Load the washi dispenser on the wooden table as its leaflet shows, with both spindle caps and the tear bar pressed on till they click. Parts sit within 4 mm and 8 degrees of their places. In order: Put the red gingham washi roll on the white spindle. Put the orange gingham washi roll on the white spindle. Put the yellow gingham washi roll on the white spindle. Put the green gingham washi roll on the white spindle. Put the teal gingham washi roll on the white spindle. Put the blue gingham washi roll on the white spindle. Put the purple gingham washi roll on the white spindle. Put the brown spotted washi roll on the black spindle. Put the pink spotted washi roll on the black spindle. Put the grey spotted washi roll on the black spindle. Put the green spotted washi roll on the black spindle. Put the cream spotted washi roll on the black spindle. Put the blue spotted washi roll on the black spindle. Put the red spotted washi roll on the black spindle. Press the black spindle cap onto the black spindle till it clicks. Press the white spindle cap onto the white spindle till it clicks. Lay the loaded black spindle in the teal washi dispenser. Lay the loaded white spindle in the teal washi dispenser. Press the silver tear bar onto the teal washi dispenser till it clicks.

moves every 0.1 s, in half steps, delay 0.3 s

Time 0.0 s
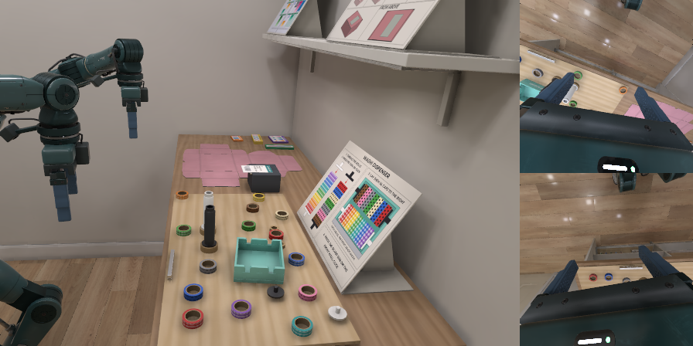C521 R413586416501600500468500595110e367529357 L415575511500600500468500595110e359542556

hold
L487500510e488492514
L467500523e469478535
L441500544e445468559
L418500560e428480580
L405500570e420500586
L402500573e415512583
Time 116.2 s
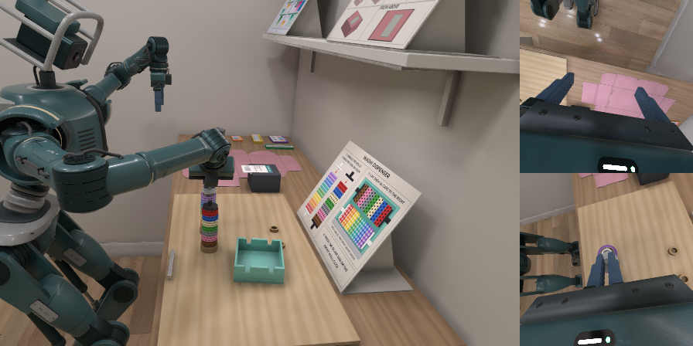C521 R472603494490573567599500515008e431566399 L413575600500600500485500599110e361555642

R498516501
R500516500
R500516500
R499522498
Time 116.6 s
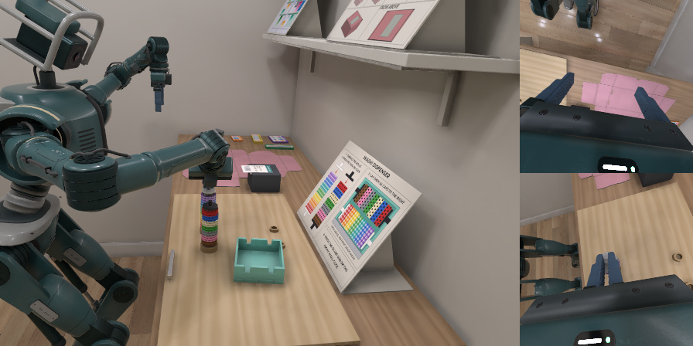C521 R471606498490573567599500515008e432567400 L413575600500600500485500599110e361555642

R499522498
hold
hold
R500510500
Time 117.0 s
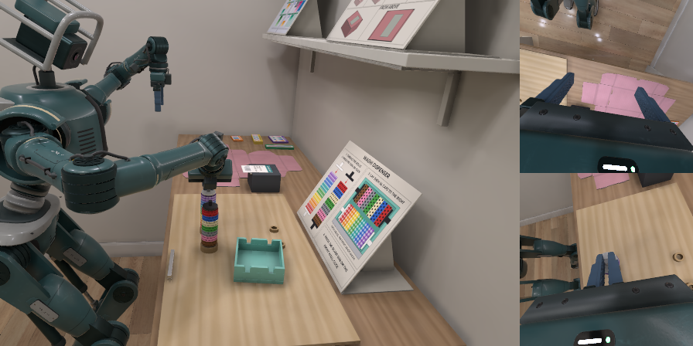C521 R471607497490572568599499515008e432568400 L412575600500600500485500599110e361555642

R500502500497500502514
R500500500
hold
hold
R500498500
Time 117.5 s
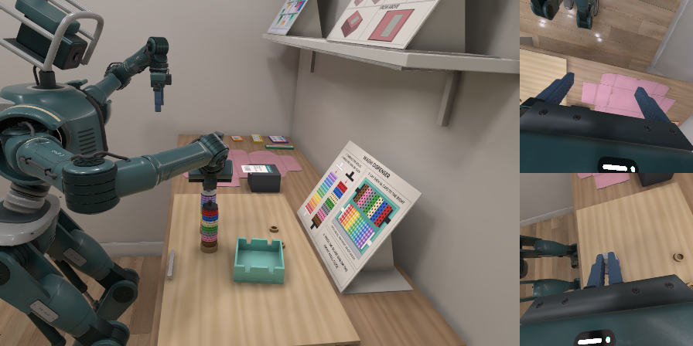C521 R471607497490573568599500515015e432568400 L413576600500600500485500599110e361556642

hold
hold
hold
R500480497
R502462486502500499540
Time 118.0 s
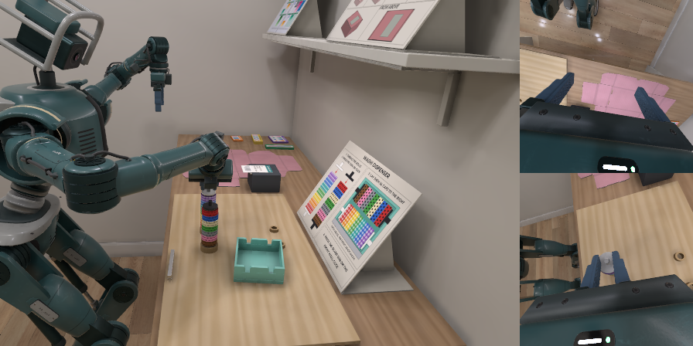C521 R471607498490573567599500515022e432567400 L413575600500600500485500599110e361555642

R504466451508504501540
R506486411520510502537
R509492389534516504500e408526425
R509496389545520505500e400524432
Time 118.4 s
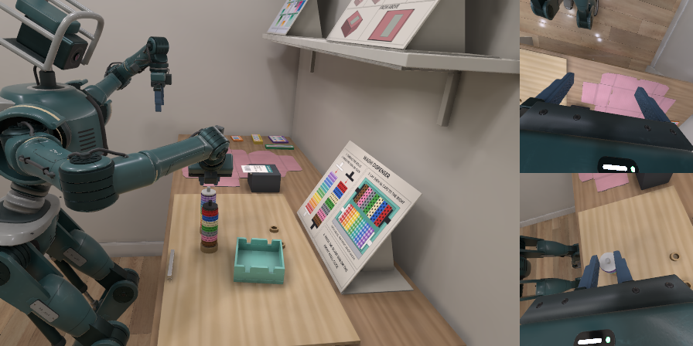C521 R472601493490571569599500514036e429567397 L413576600500600500485500599110e361555642

R510520403551522503500
R510550423548522500500
R508580455540520499500
R505594483532516498500
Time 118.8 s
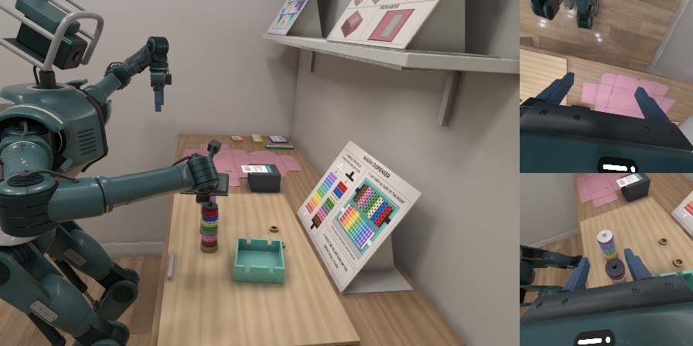C521 R473601470500546589600500500064e409573383 L413575600500600500485500599110e361556642

R502580499517508499500
R500552503
R500526503
R500508500500500500500
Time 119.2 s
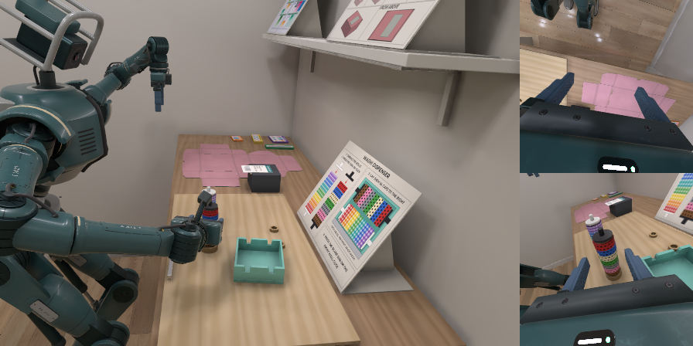C521 R475619464511524596599500489064e405579381 L413575600500600500485500599110e361555642

hold
hold
hold
R501506514
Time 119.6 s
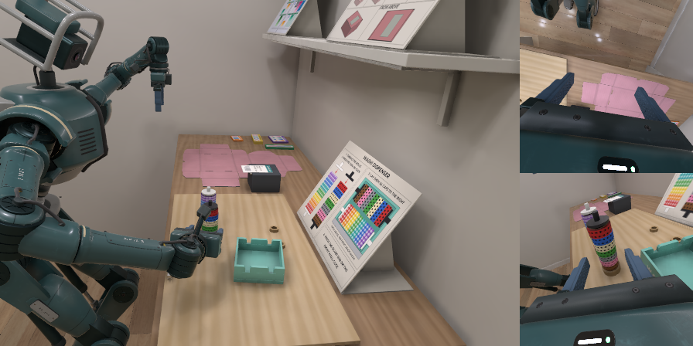C521 R475622464511524596599500489064e406580382 L413575600500600500485500599110e361555642

R502510529
R502510534
R502508532500500500492
R501506530
R501504524
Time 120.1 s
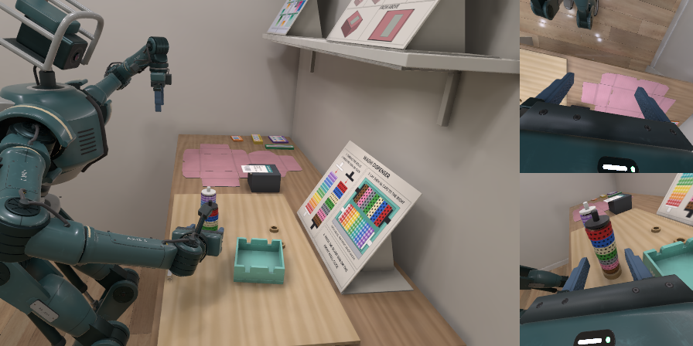C521 R475624469511524596599500489064e408581383 L413575600500600500485500599110e361555642

R501500514
R501500504
hold
R502500499500500500477
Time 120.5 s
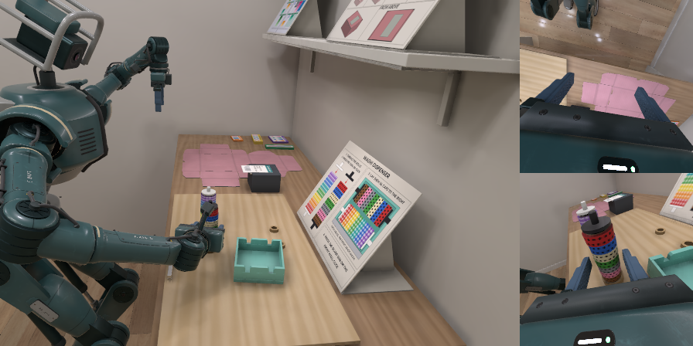C521 R475625474510524597599500489056e410583385 L413575600500600500485500599110e361555642

R500500500
hold
hold
hold
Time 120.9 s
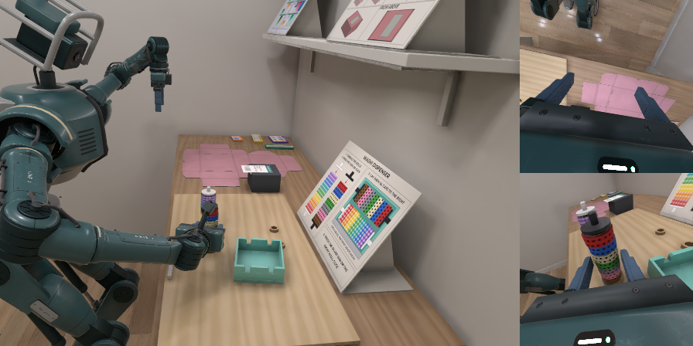C521 R475625474510524597599500489043e410583385 L413575600500600500485500599110e361555642

hold
R500480500
R504460499498504501500
R522456493490520503500
R538468487482538509500
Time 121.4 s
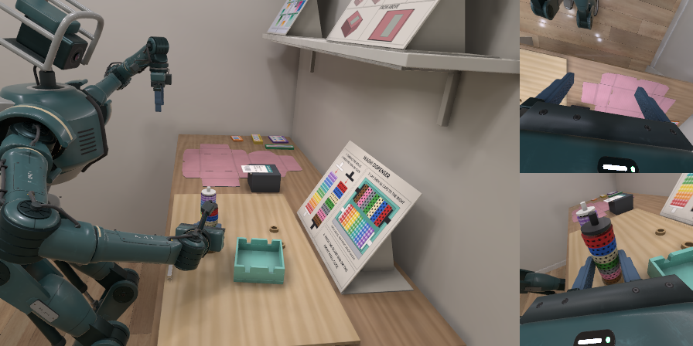C521 R475624474510524597599500489042e410582384 L413575600500600500485500599110e361555642

R536480487482540512500
R527488489484536512500e487470490
R521494491486534511500e492472493
R520494489486534511500e496474495
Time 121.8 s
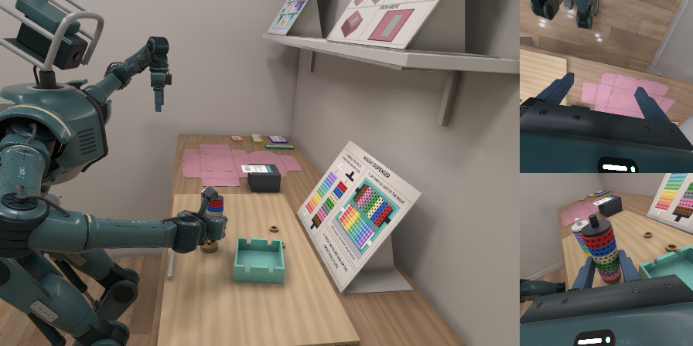C521 R481616472527534590596503471042e406577382 L413575600500600500485500599110e361555642

R518494491487532513500
R517494492491530515500
R515496493491530515500
R514496492491530515500
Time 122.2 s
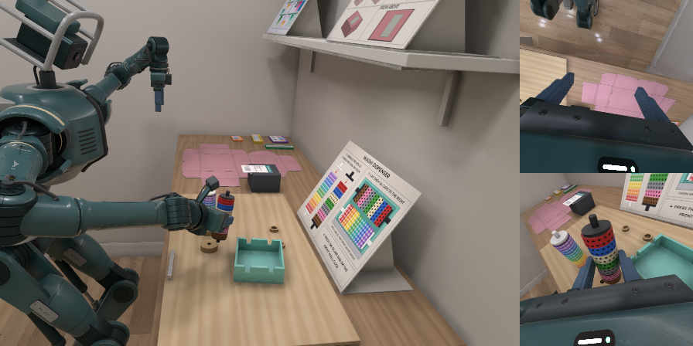C521 R485615470545546577585506447042e405571381 L413575600500600500485500599110e361555642

R515494490491530515500
R517496486491538520500
R523494484490552529500
R528492480492562535500
